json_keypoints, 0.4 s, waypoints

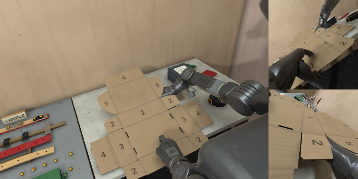R 630 -122 -23, 10 18 -98, 32 92 21, 27, tips 54 104 74, 26 140 101, 4 153 102, -17 145 97, -40 122 85. L 357 -3 -1, 38 -11 -92, -92 8 -39, 96, tips 15 12 123, 24 -106 124, 5 -109 124, -10 -40 67, -21 -39 59. Base. Camera -41 252 658, 77 -27 -58, -40 -91 -10
{"right": {"points": [617.8, -144.3, 94.7, 622.5, -144.0, -27.5, 637.8, -100.3, -17.6], "thumb": [53.9, 104.4, 74.2], "index": [26.4, 140.5, 100.8], "middle": [4.2, 153.0, 102.1], "ring": [-17.4, 144.7, 97.0], "little": [-40.2, 122.4, 84.9]}, "left": {"points": [310.7, 10.6, 108.7, 303.6, 1.5, -24.1, 409.9, -7.6, 21.5], "thumb": [15.1, 12.3, 123.0], "index": [24.2, -106.0, 124.1], "middle": [5.2, -108.7, 123.7], "ring": [-9.8, -40.0, 66.7], "little": [-20.9, -39.4, 59.4]}, "base": [0.0, 0.0, 0.000]}

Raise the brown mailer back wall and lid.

{"right": {"points": [617.8, -142.9, 95.0, 623.0, -143.1, -27.2, 638.4, -98.9, -17.3], "thumb": [55.8, 104.4, 74.1], "index": [27.2, 143.4, 96.8], "middle": [4.2, 153.8, 101.4], "ring": [-17.3, 144.8, 96.9], "little": [-40.3, 122.4, 84.8]}, "left": {"points": [311.3, 11.2, 95.5, 301.9, 2.2, -37.1, 408.9, -7.3, 6.6], "thumb": [15.1, 12.0, 123.1], "index": [24.2, -105.8, 124.2], "middle": [7.2, -105.4, 126.6], "ring": [-9.9, -39.9, 66.7], "little": [-20.6, -39.4, 59.3]}}
